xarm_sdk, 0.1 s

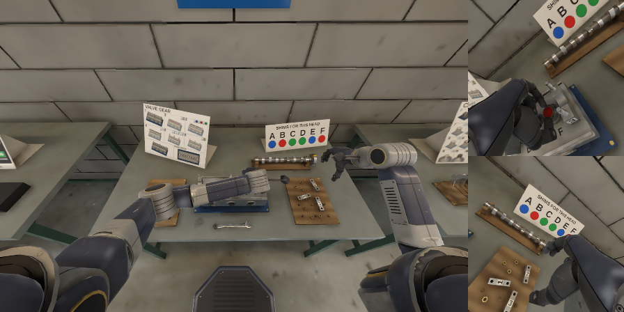R 487 -384 236, 0 0 -100, 100 0 0, 78, tips 15 -1 124, 24 90 126, 6 94 125, -10 40 67, -22 39 60. L 484 -94 111, -2 -3 -100, -100 -1 2, 11, tips 18 -28 107, 18 -63 108, 7 -44 64, -10 -42 58, -22 -41 52. Base. Head 0 49. Camera 111 -2 742, 66 0 -75, 0 -100 0
right.set_servo_cartesian([486.6, -384.3, 236.1, 179.9, -0.1, 90.1])
right.set_gripper_position(692)
right.move_thumb(15.3, -0.8, 124.2)
right.move_index(23.8, 90.4, 125.7)
right.move_middle(5.8, 94.5, 125.3)
right.move_ring(-9.7, 39.9, 66.6)
right.move_little(-21.6, 39.2, 59.6)
left.set_servo_cartesian([484.3, -93.7, 110.5, 178.8, -1.4, -89.2])
left.set_gripper_position(95)
left.move_thumb(17.8, -28.2, 107.1)
left.move_index(17.8, -63.5, 108.0)
left.move_middle(6.7, -44.4, 64.1)
left.move_ring(-9.9, -42.0, 57.6)
left.move_little(-21.8, -41.1, 52.4)
base.move(0.0, 0.0, 0.0)
head.move(0.1, 48.8)

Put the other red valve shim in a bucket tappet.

right.set_servo_cartesian([526.4, -372.0, 213.7, 179.8, 0.0, 90.0])
right.set_gripper_position(504)
right.move_thumb(15.3, 11.5, 124.3)
right.move_index(23.4, 80.7, 125.6)
right.move_middle(5.8, 82.4, 125.3)
right.move_ring(-9.7, 40.0, 66.4)
right.move_little(-21.4, 39.2, 59.6)
left.set_servo_cartesian([484.6, -93.7, 110.2, 178.7, -1.4, -89.2])
left.set_gripper_position(149)
left.move_thumb(17.8, -23.6, 107.1)
left.move_index(17.8, -68.1, 108.1)
left.move_middle(6.7, -44.5, 64.0)
left.move_ring(-10.0, -41.7, 57.7)
left.move_little(-21.5, -41.1, 52.4)
base.move(0.1, 0.0, 0.0)
